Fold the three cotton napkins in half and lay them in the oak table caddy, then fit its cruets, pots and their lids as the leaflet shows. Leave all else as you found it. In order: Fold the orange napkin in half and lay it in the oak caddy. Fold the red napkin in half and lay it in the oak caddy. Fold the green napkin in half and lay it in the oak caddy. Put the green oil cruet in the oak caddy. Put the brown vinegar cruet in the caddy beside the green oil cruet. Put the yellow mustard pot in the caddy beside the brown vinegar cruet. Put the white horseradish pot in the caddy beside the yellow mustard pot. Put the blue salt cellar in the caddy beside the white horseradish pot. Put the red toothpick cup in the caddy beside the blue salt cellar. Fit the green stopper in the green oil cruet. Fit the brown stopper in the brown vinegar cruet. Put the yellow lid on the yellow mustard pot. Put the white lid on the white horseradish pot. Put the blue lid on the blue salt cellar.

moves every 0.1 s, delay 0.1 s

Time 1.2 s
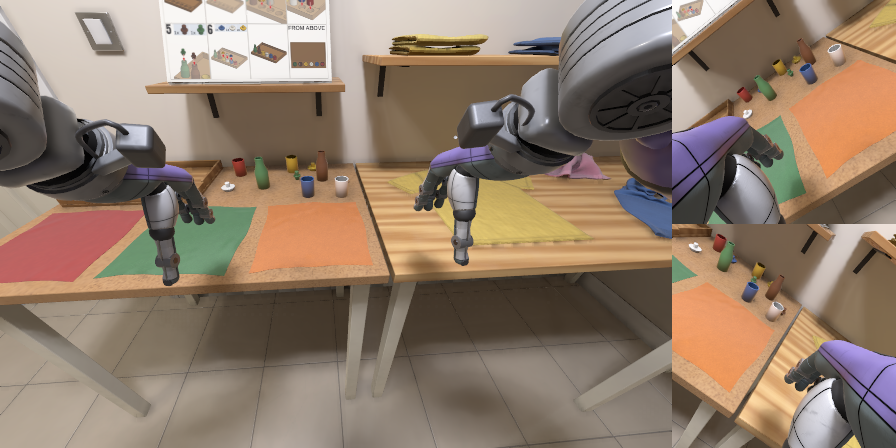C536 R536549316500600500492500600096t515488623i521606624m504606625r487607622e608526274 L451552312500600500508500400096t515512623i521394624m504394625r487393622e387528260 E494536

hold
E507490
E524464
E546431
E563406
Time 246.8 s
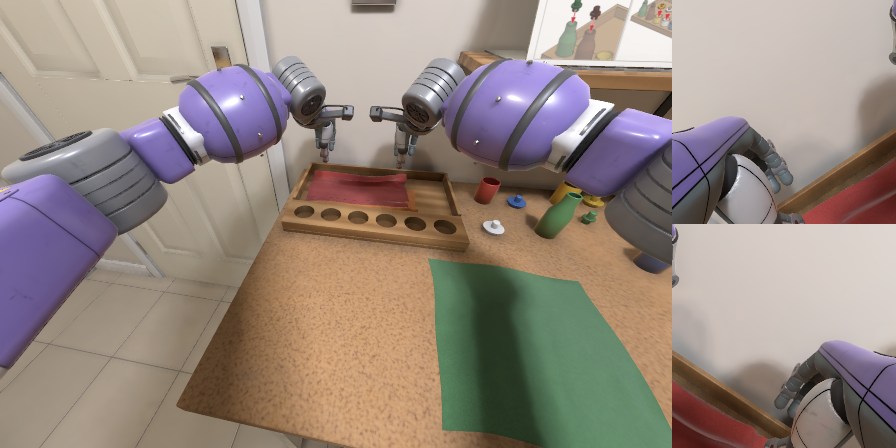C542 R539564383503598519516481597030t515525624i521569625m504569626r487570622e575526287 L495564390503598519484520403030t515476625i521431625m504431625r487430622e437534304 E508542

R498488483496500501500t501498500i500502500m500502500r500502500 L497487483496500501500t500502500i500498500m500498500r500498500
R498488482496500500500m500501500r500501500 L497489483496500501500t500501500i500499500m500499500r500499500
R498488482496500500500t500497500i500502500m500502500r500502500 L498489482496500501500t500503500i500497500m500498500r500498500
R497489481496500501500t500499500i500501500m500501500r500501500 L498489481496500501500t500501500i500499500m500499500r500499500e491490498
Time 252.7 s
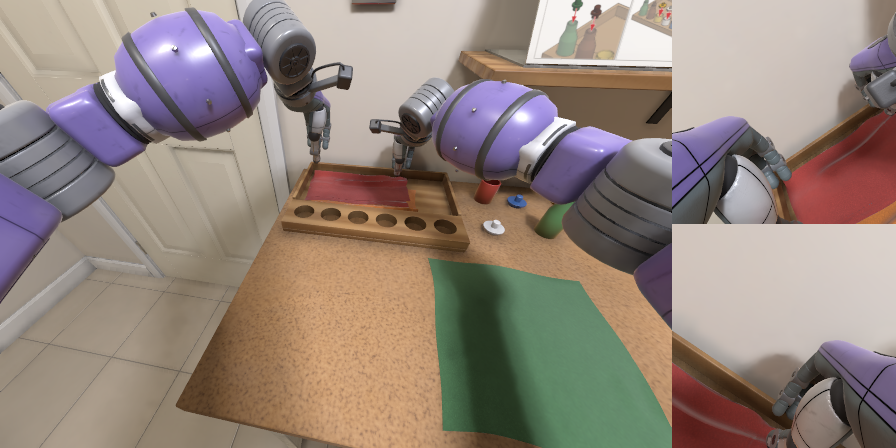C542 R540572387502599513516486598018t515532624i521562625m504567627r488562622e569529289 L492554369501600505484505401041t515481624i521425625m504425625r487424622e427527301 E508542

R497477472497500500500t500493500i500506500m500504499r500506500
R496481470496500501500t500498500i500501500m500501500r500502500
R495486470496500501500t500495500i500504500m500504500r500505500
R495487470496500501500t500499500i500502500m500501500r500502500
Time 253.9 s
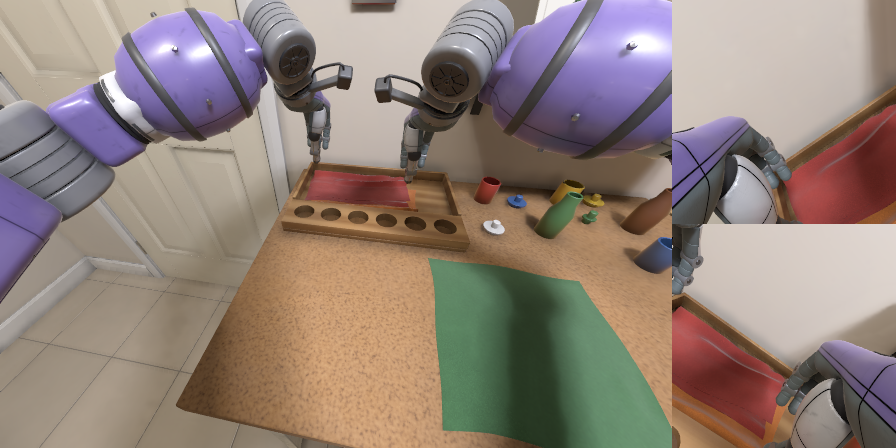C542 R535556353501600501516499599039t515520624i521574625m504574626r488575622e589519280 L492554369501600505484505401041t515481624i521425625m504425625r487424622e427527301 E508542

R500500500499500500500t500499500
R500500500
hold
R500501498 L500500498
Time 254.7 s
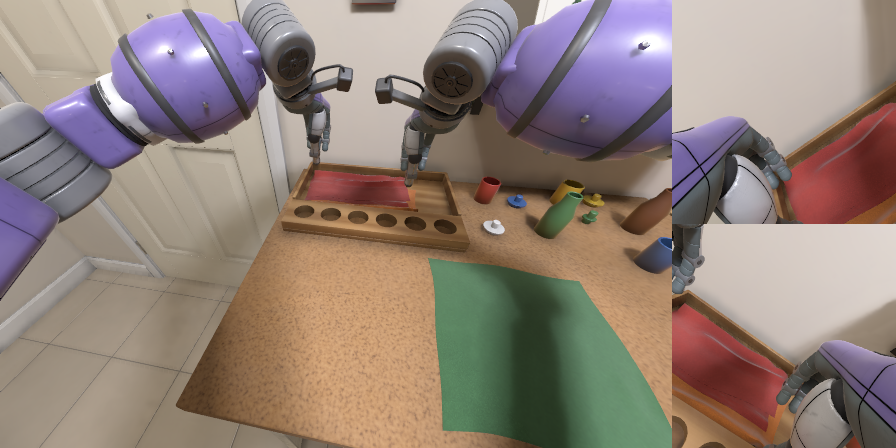C542 R535557351500600500517500599041t515519624i521575625m504575626r488575622e590519279 L492554366501600505484505401040t515481624i521426625m504425625r487425622e425528301 E508542

R500507472500502500500t500501500r500499500 L498509466497501500500t500499500e485502494
R500509469500502500500i500499500m500499500 L498511463498502500500t501497500i500502500r500501500
R500511468500502500500 L498513462498502501500t501492499i500504500m500502500r500501500
R500513469t500503500i500498500m500498500r500499500 L498515463498502501500t500497500i500501500m500501500r500501500
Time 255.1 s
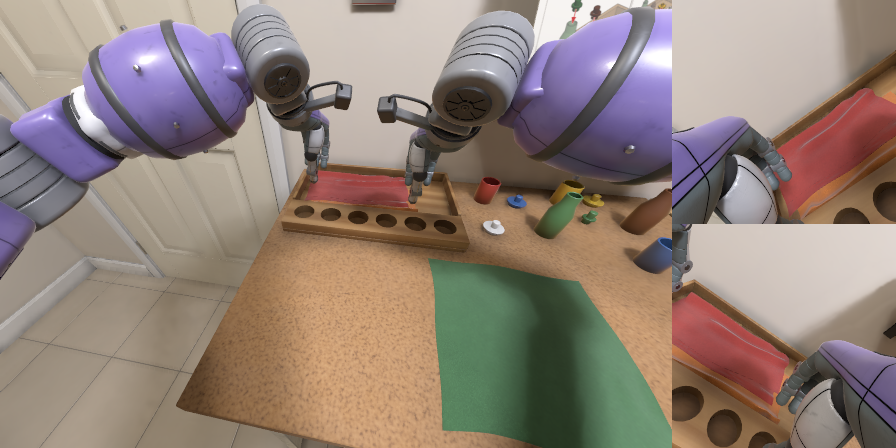C542 R536559339500600501519499598039t515520624i521574625m504574626r488574622e595520275 L491558353500600502481502402038t515480624i521426625m504426625r487426622e419529298 E508542

R499515469499501500500t500501500i500499500m500499500 L498516465t500501500i500501500r500501500
R499517468499502500500t500503500i500498500m500498500r500499500 L498519465499501500500m500501500r500501500
R499519470499502500500t499500500i500499500m500499500r500499500 L498522467499502500500t500502500r500501500e489508493
R498519474 L498521471e488507493
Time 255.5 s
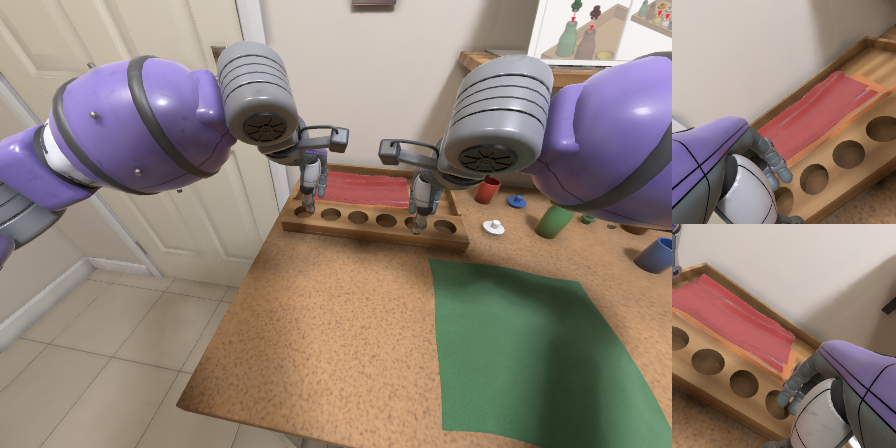C542 R535566326500600501521499598036t516522625i521572625m504572626r488573622e600523272 L490565337500600501479501402034t515478624i521428625m504427625r487427622e413533295 E508542

R498518477499501500500 L498519476e493507495
R499513484 L499514483
R499509490 L499510489499501500500
R500505495 L499505494
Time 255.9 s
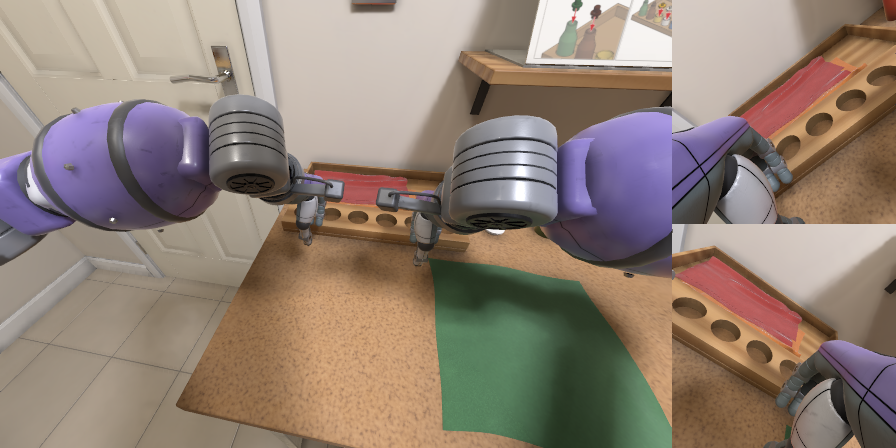C541 R535573316500600500523500597035t515522625i521571625m504572626r488572622e602526270 L490572327500600500478500402034t515478624i521429625m504428625r487428622e410536293 E508542

hold
L500500500500500500500
hold
hold
B499499500
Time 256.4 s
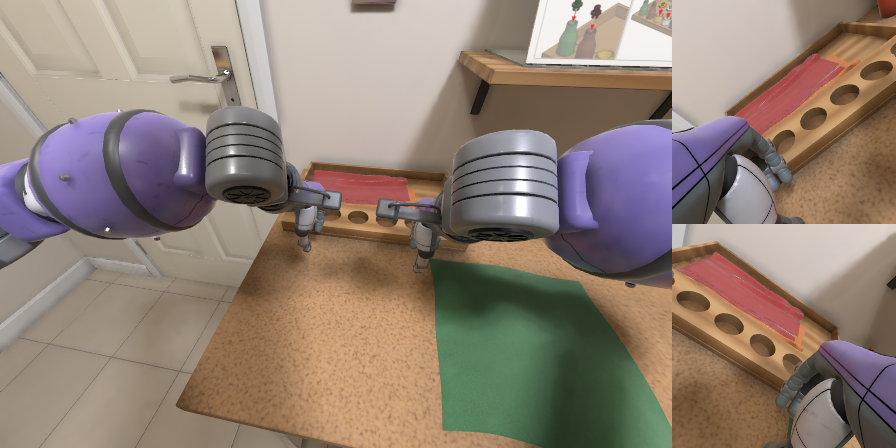C542 R535574315500600500523500597035t515522625i521571625m504572626r488572622e602527270 L490574325500600500477500403034t515478624i521429625m504428625r487428622e409537292 E508542

B498495500
B496491500
B494486500
B493481501
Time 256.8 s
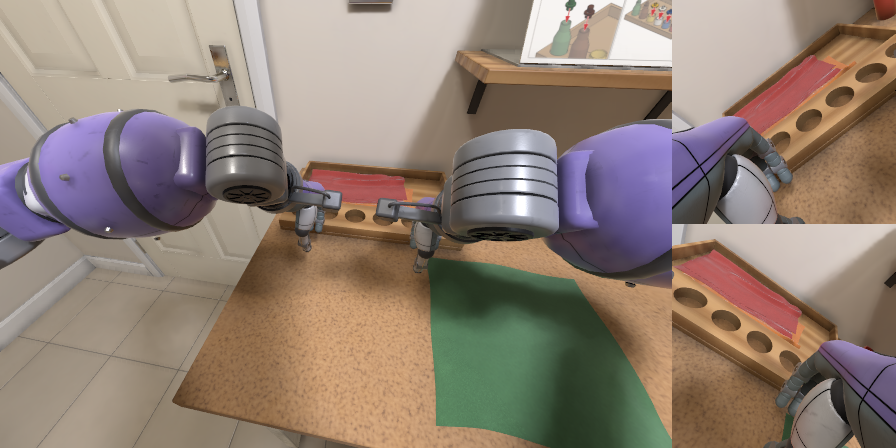C542 R534576311500600500523500597035t515522625i521571625m504572626r488572622e601529266 L489575322500600500477500403034t515478624i521429625m504428625r487428622e407539289 E508542

B491477501
B490473501
B488470501
B487467501
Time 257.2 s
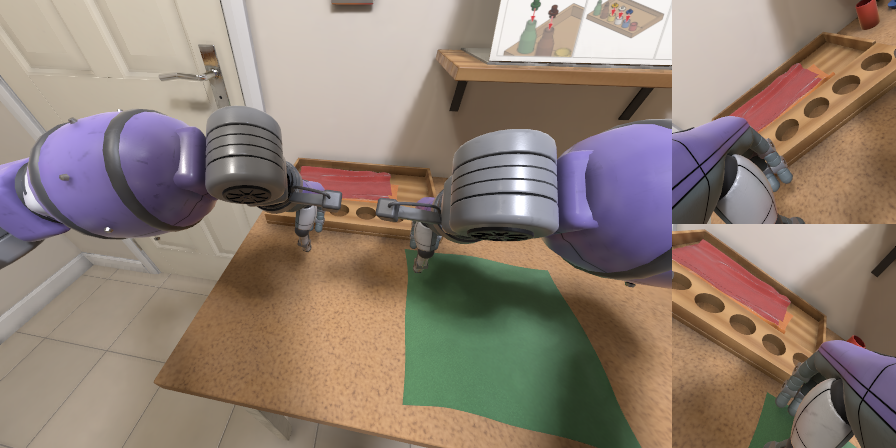C542 R536577313500600500523500597035t515522625i521571625m504572626r488572622e602530268 L490577323500600500477500403034t515478624i521429625m504428625r487428622e408540291 E508542

B486465501
B486464501
B486462501
B485462501
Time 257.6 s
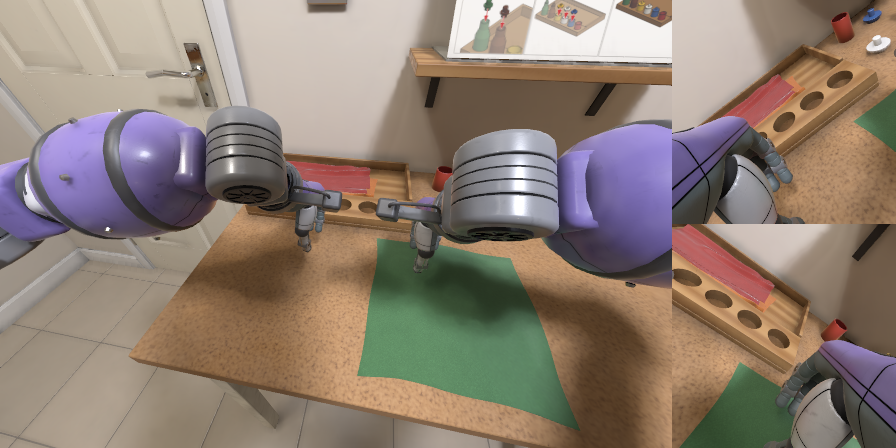C541 R540574314500600500523500597035t515522625i521571625m504572626r488572622e606527270 L495574325500600500477500403034t515478624i521429625m504428625r487428622e413537293 E508542

B485462501
B485463501
B486464501
B487466501
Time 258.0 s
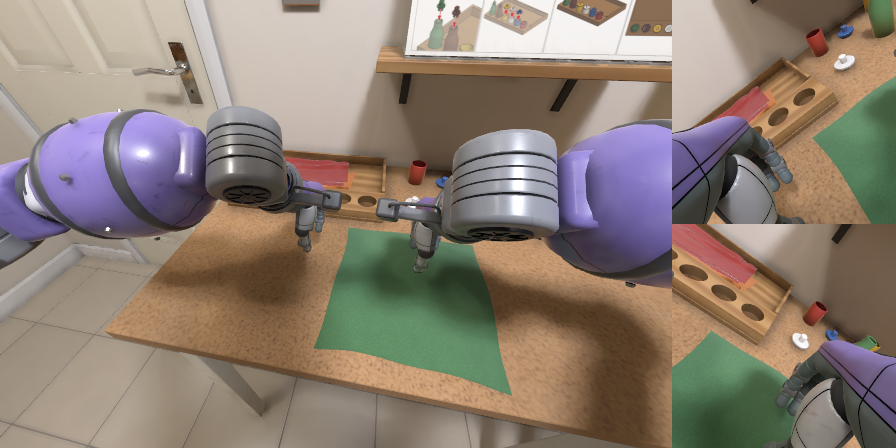C542 R538574314500600500523500597035t515522625i521571625m504572626r488572622e604528270 L493574325500600500477500403034t515478624i521429625m504428625r487428622e411538293 E508542

B489470501
B490473501
B491476501
B492479500
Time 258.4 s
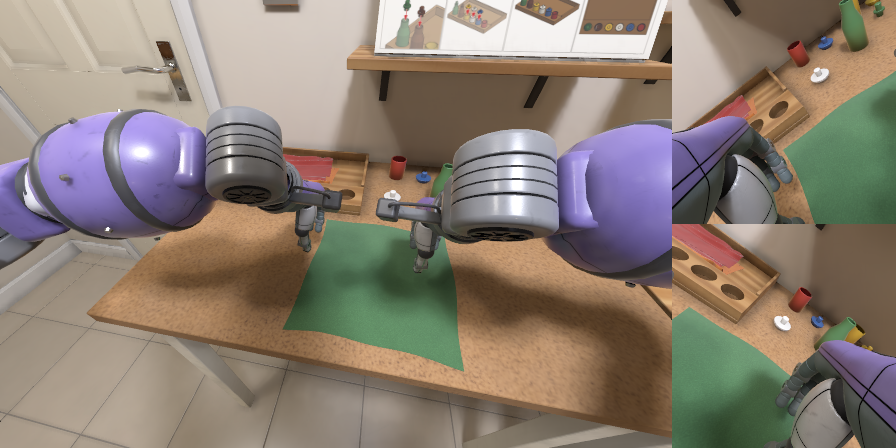C542 R536574313500600500523500597035t515522625i521571625m504572626r488572622e602528269 L491574324500600500477500403034t515478624i521429625m504428625r487428622e409537291 E508542

B493484500
B495489500
B497494500
hold
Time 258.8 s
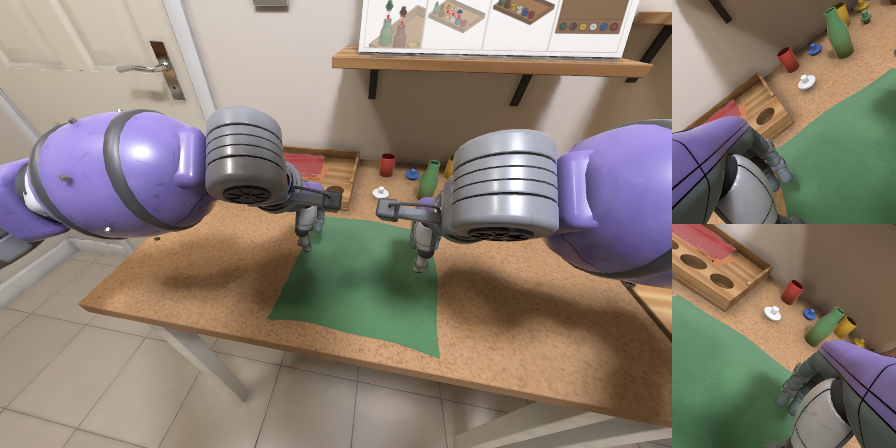C542 R533576315500600500523500597035t515522625i521571625m504572626r488572622e600529270 L488575326500600500477500403034t515478624i521429625m504428625r487428622e407539293 E508542

hold
hold
hold
hold
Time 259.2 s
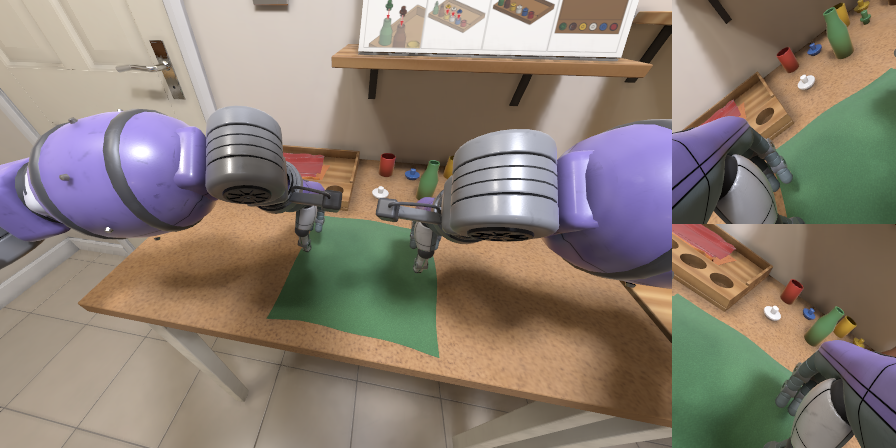C542 R533576315500600500523500597035t515522625i521571625m504572626r488572622e600529270 L488575326500600500477500403034t515478624i521429625m504428625r487428622e407539293 E508542

R500501500 L500501500
R501503500 L501503500
R501506499 L502506500
R502509499 L502509500
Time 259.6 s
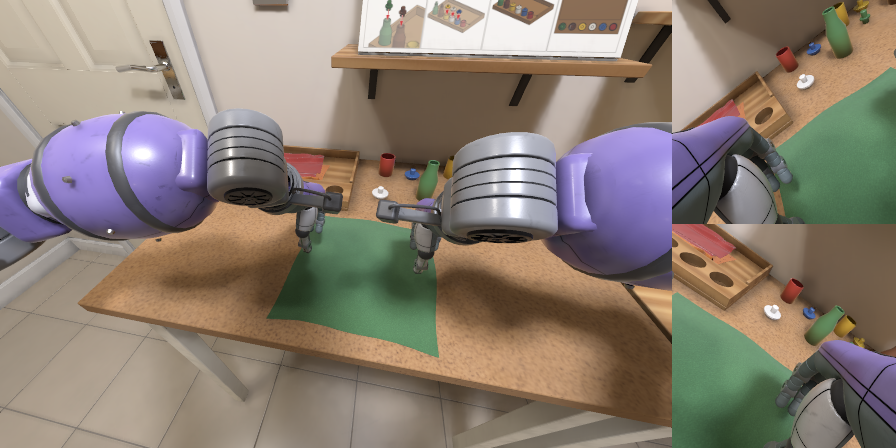C542 R535573315500600500523500597035t515522625i521571625m504572626r488572622e602526270 L489573325500600500477500403034t515478624i521429625m504428625r487428622e409536293 E508542

R502512499 L502512500500501500500
R502514499 L502515500
R502516499500501500500 L502516500
R501516499 L501516500
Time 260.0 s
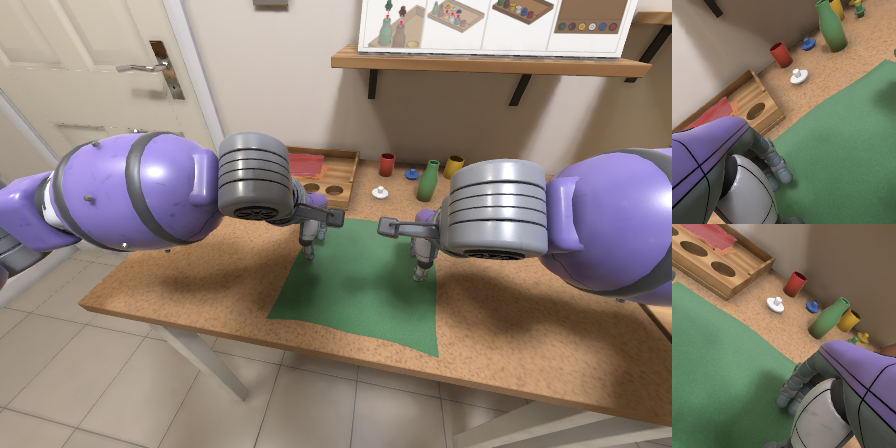C542 R535578315500600500523500597035t515522625i521571625m504572626r488572622e603528269 L490579325500600500476500403034t515478624i521429625m504428625r487428622e409538293 E508542

R500513500 L500513500
R500511500 L500511500
R500507500 L500507500
R500504500 L500505500
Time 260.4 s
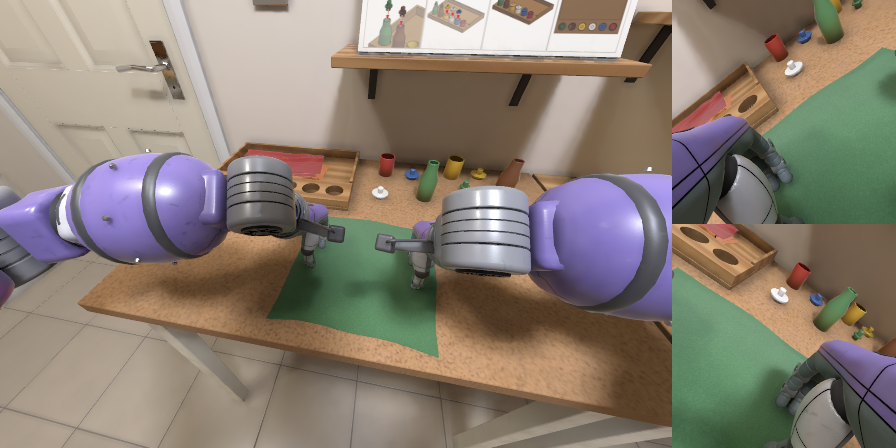C542 R536584314500600500524500597035t515522625i521571625m504572626r488572622e603532269 L490584325500600500476500403034t515478624i521429625m504428625r487428622e409542292 E508542

R500502500i500501500m500501500
Li500499500
Rt501500500
hold
Rt501501500r500498500 Lt500499500i500501500m500501500r500502500
R500502499t501505499i500498500m500499500r500494500 L500502499t500496500i500502500r500506500
R499502497t501510498i500495499m500497499 L499502497t501490498i500505499m500503499
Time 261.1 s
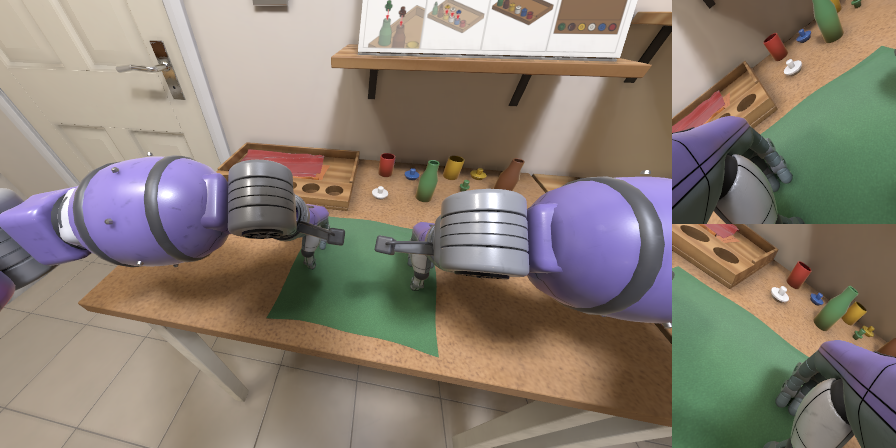C542 R536584314500600500524500597035t515522624i521572625m504572625r488571622e603532269 L490584326500600500476500403034t515478624i521429625m504429625r487429622e409542292 E508542

R499502496t502517496i500491498m500495499 L499502496t501482496i500510498m500505499
R499502496t502522494i500486497m500493498r500498500 L499501496t502475492i500514496m500507498r500502500
R499501496t502520493i499486496m500493498r500498500 L499501496t502481494i499513497m500507499r500502500
R499501497t500510497i500492498m500495499r500497500 L499500497t501492498i500506499r500504500
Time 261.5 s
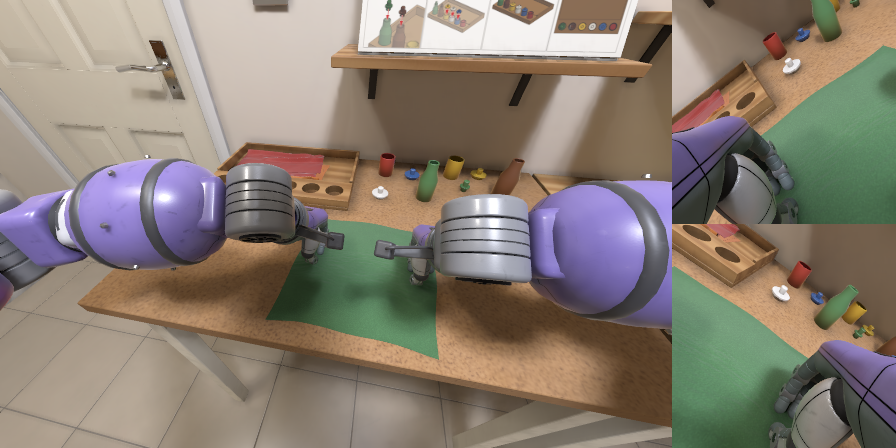C542 R534588313500600500524500597007t517541620i521561623m504566624r488566622e601536269 L489588324500600500476500403005t516457619i521440622m504435624r487434622e407546292 E508542

R499500497t499499501i500498500m500497500r500496500 L499500498t498517506i500492503m500498502r500501500
R500500497t498484506i501505503m500500502r500499500 L499500498t498514506i500493503m500497502r500503500
R500500498t499488505i500506503m500503502r500497500 L500500497t499506503i500498501m500499501r500504500
R499500498t499490504m500501501r500499500 L500501497t500503501i500501501m500502501r500502500
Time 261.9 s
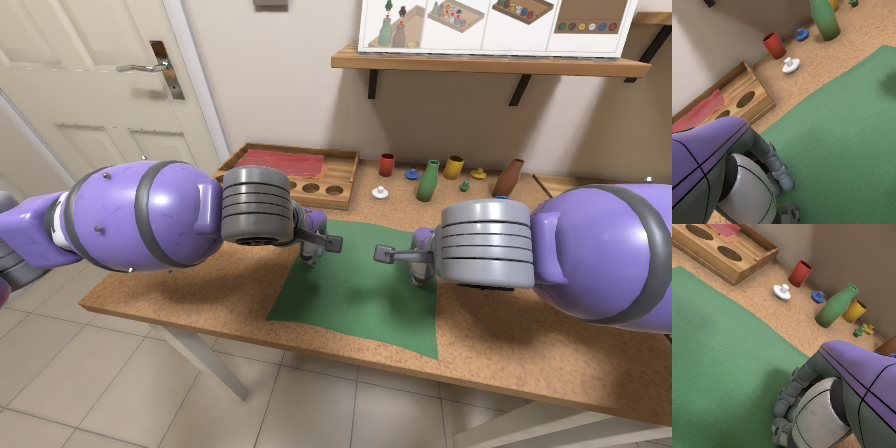C542 R535585312500600500524500597008t516539622i521559624m504563624r488563622e603533269 L490584323500600500476500403014t515466623i521437624m504436625r487437622e408543291 E508542

R499501498i500503501m500501501r500497500 L500501498t500496499i500501500m500501500r500502500
R499501498t500505499i500498500m500498500r500497500 L499501498t501489497i500505499m500504499r500502500
R499501497t501514496i500493498m500495499 L499501497t502480493i500510497m500506498
Rt502522491i499488496m500492498 Lt502486495i500508497m500505498
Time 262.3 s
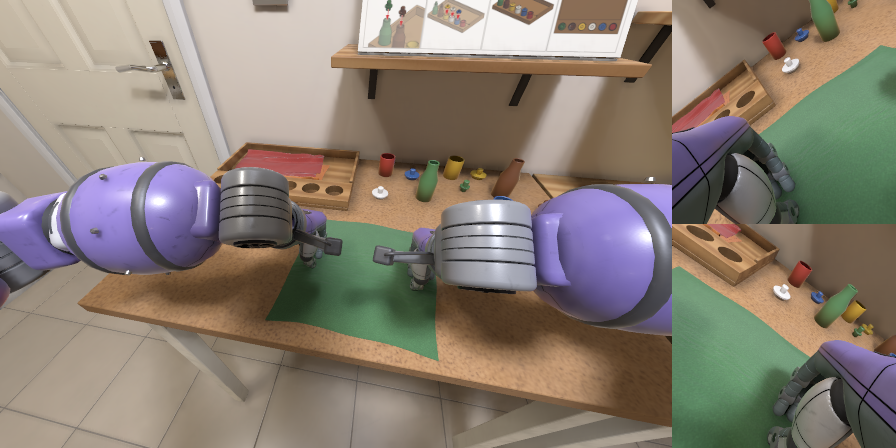C542 R535584311500600500524500597011t515536623i521560625m504564625r488560622e602532269 L490584322500600500476500403005t516459622i521440624m504438624r487440622e408543291 E508542

R500501498t503523489i499487495m501492497r500499500 L500500498t499509504i500499502m500502502r500501500
R500501498t502514494i500491497r500498500 Lt499509503i500498501m500498501r500502500
Rt500489505i501501502m500500502 L499500499t500498499i500504499m500501500r500503500
R500500499m499501503 L499501499t500503502i500501501m500503501r500502500
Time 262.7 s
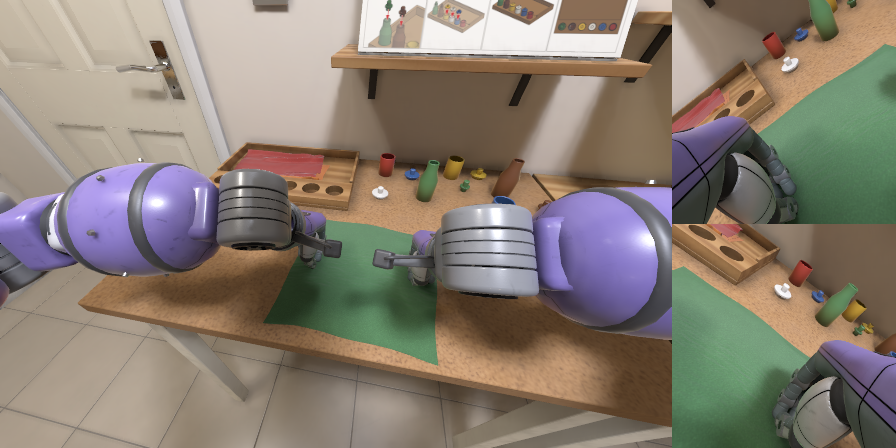C542 R535584310500600500524500597000t515549619i521556624m505556622r488558622e603533269 L489584321500600500476500403004t515461623i521442625m504441625r487442622e408543291 E508542

R499501499i500500501m499500502 L500501499t500497500i500502500m500502500r500503500
Rt501504499i500498499r500497500 Lt501490497i500506498m500503499
Rt500499501i500500501m500499500r500499500 Lt500501500i501500500m500501500r500501500
Rt500503499i500498499r500496500 Lt500504502i500500501m500502501r500503500
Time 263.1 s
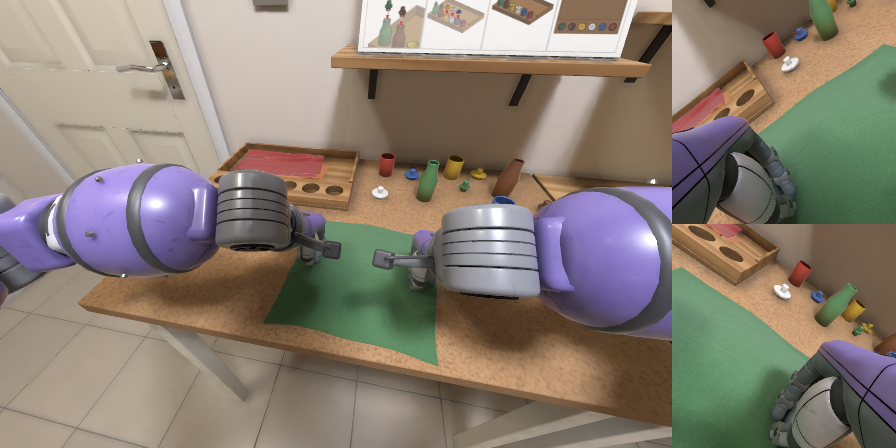C542 R534584310500600500524500597000t516541623i521555624m504557625r488556622e602533269 L489584321500600500476500403000t515455622i521445624m504444624r487445622e408543291 E508542

Rt501511496i499493498m501496499r500497500 Lt500502502i500501501m500503501r500506500
R500502499t503524489i499487494m501492496r500496500 L500501499i500502501m500504501
Rt503526487i499485493m501491496 Lt500497500i500504500m500505500r500506499
Rm500494497 Lt500496500i500505500m500505500
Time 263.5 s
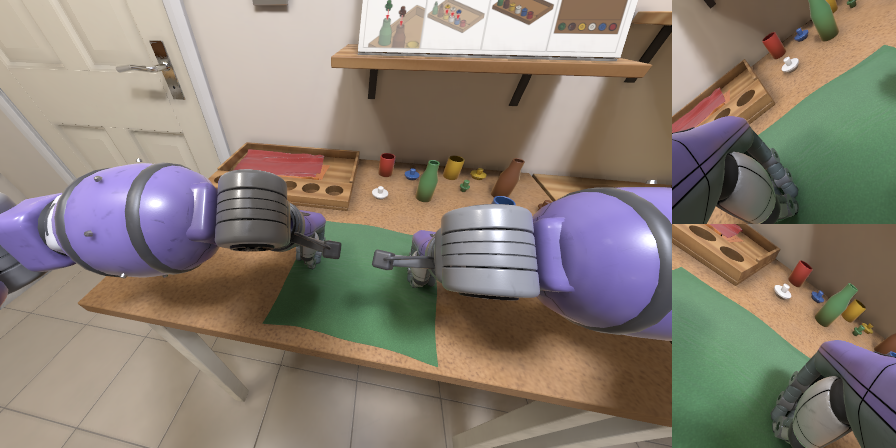C542 R534584310500600500524500597000t515546621i521554624m505552623r488552622e602533269 L489584321500600500476500403000t515458624i521446626m504447626r487451622e408543291 E508542

Rt500495503i500498501m499499502r500495500 Lt500496500i500506499m500506500r500502500
Rt500495503 Lt500495500i500506499
Rt500497503i500497501m500498502 Lt500496500i499504499m500501500
Rt500502501i500495499m500496500 Lt501486494i498511496m501504497
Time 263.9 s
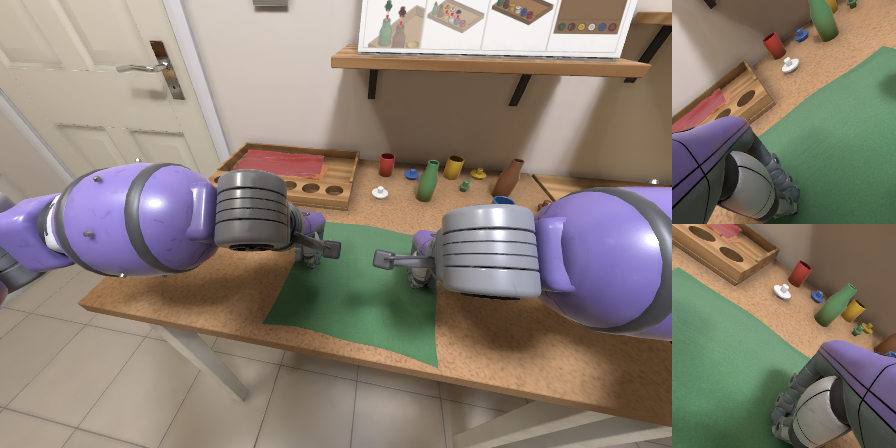C542 R534584310500600500524500597000t514543624i521553626m504552625r488548622e603533269 L489584321500600500476500403000t515458625i522449626m504452626r487453622e407543291 E508542

Rt501504500i500494499m500495500 Lt503472488i497518492m501509495
Rt501506499i500495499m500499499 Lt505464482i497523489m501511494
Rt502515494i499489496m501495497 Lt505465483
Rt504528487i498482492m501492495
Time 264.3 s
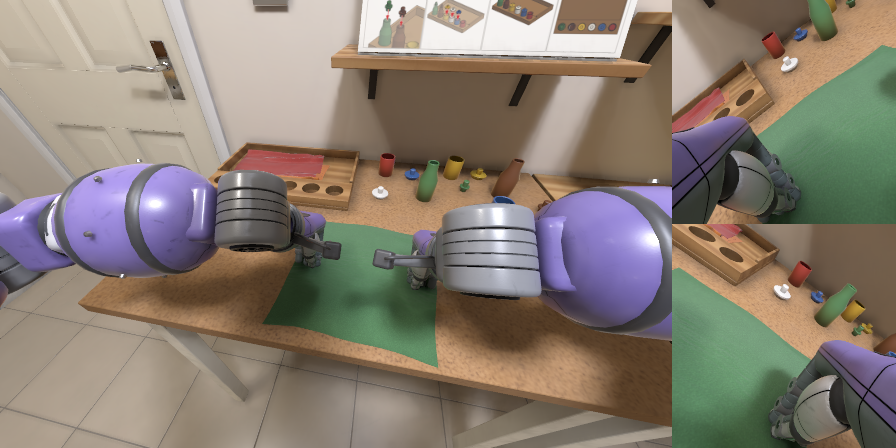C542 R534584310500600500524500597000t514543625i522552626m504549626r488547622e603532269 L489584321500600500476500403000t515453624i523450626m505453625r487453622e408543291 E508542

Rt505533483i497480490m501489495
hold
R501502500500500500500
Rm503491495
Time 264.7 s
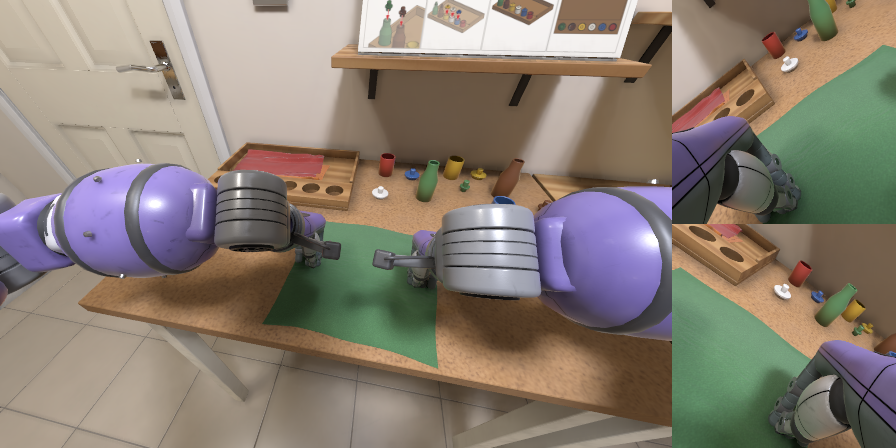C542 R534584310500600500524500597000t513548623i522550625m502548625r488547622e603533269 L489584321500600500476500403000t516454625i523450626m507454625r487453622e408543291 E508542

Rt506528485
Ri497481491
hold
hold
hold
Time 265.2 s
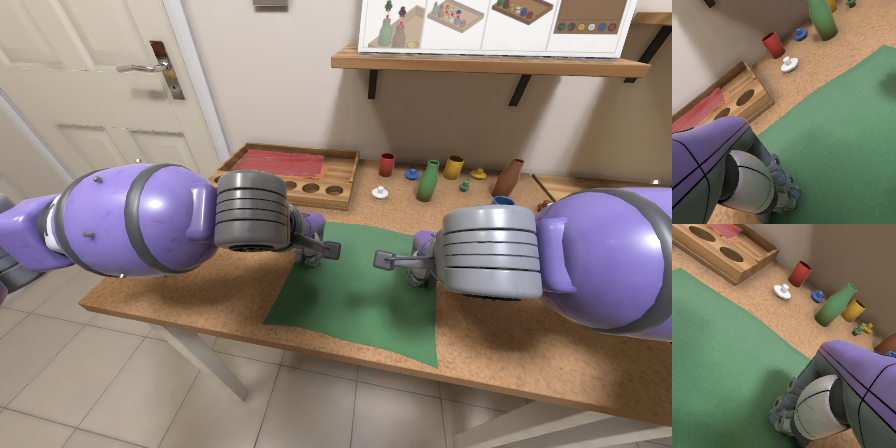C542 R535584310500600500524500597000t514548623i522550626m505548625r488547622e603533269 L489584321500600500476500403000t516454625i523450626m507454625r487453622e407543291 E508542

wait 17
R499501500 L500501501
R499500500 L500499501
R499498500 L500497501e500495501
R499496500t504525487i497482491m500491495 L500495500
R499496500 L499496500
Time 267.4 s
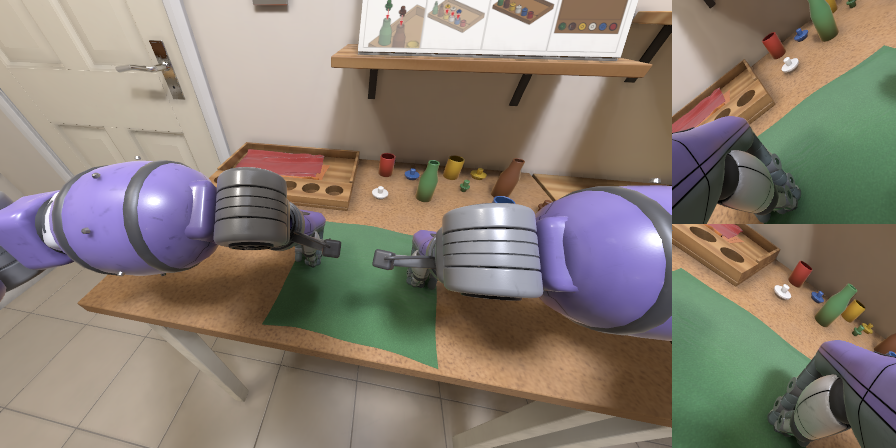C542 R533587310500600500524500597000t514548623i522551626m505548625r488547622e601536269 L488587321500600500476500403000t516454625i523449626m507454625r487453622e406545291 E508542

R499497500t505526486i497481491 L499497500
R500498500t504518491i498487494m501495496r500503500 L500498500t502477489i496516493m498505497r500498500
R500498499t503504498i499495498m501499499r500504500 L500498500t500490496i498509497m497501499r500497500
Rt501488501i500506500m500508501r500506498 Lt499507499i497496499m498493500r500491500
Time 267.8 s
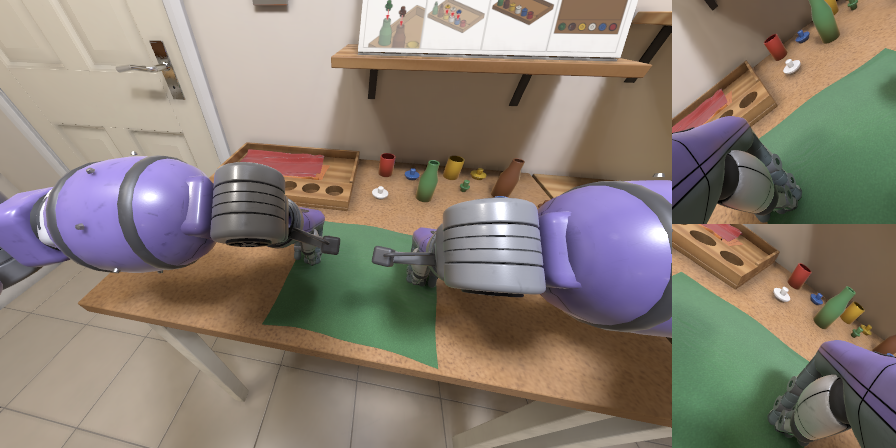C542 R534582309500600500524500597000t514549623i523551626m503549625r488548622e602532269 L489582321500600500476500403000t516453624i525450626m506454625r487452622e407541291 E508542

R500499500t500491501i499503501m499504501r500504500 L500499500t499505500i496497500m499495500r500496500
R500499500t500487501i501508501m499508500r500508500 L500499499t500509500i498494500m500490501r500493500
Rt500490501i500506500m500507500r500509501 Lt500510501i500493500m500490501r500493500
Rr500507500 L500499500i499494500
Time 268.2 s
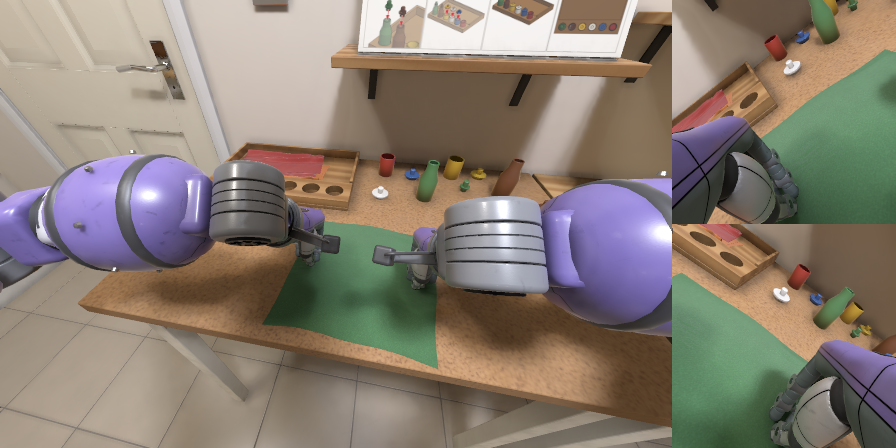C542 R534582309500600500524500597004t514538624i523557627m503555626r488555621e602531269 L489582320500600500476500403000t515460624i522445626m504446625r487445622e407541291 E508542

Rt500497500i499502499
Rt501500500
R500499500t501499500i499501499m501502499r500502500 Lt500502500i500498500m500498500r500498500
Rt501498500i499503499m501503499r500503500 Lt500503500i500497500m500496500r500497500
Ri499503500 Lt500503500
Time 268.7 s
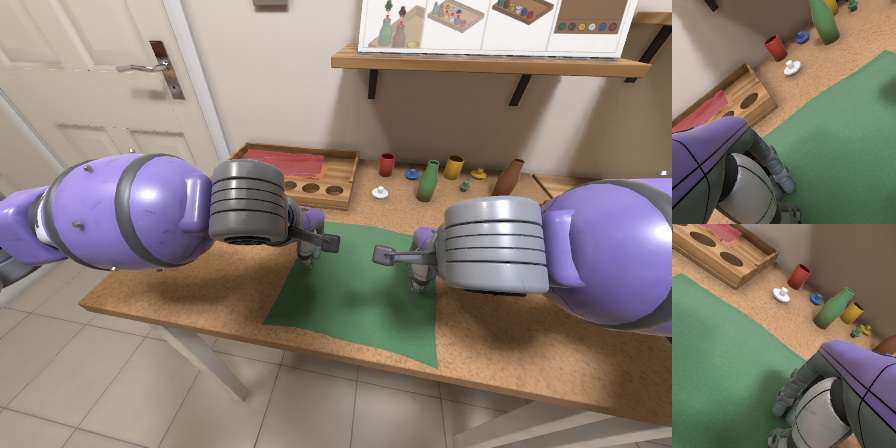C542 R534582309500600500524500597012t515533624i522560626m503560626r488561621e602531269 L489582320500600500476500403011t515466624i521440626m504440625r487440622e407541291 E508542

L500499500
Rt500497500i500503500m500503500r500503500 Lt500502500i500498500m500498500r500498500
Rt500496500i500504500m500504500r500504500 Lt500504500i500496500m500496500r500496500
hold
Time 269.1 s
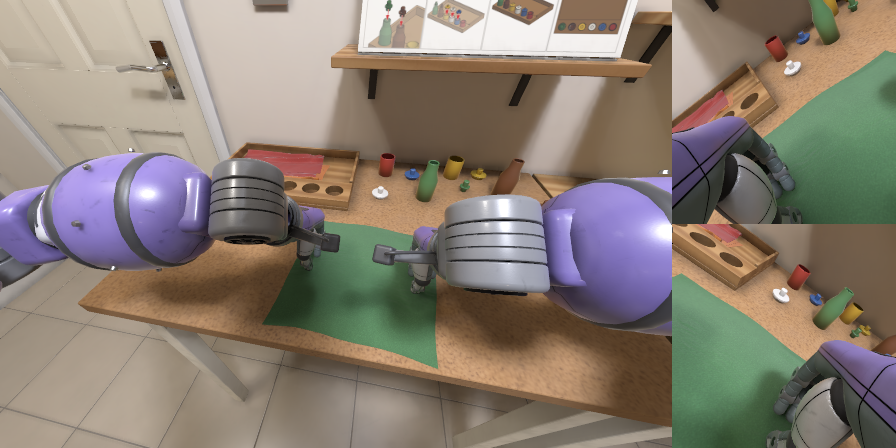C542 R534582309500600500524500597018t515531624i521563625m504563625r488564621e602531269 L489581320500600500476500403017t515469624i521437626m504436625r487437622e407540291 E508542

R500499499
hold
R500500500
Rt500497500i500503500m500503500r500503500 Lt500502500i500498500m500499500r500498500
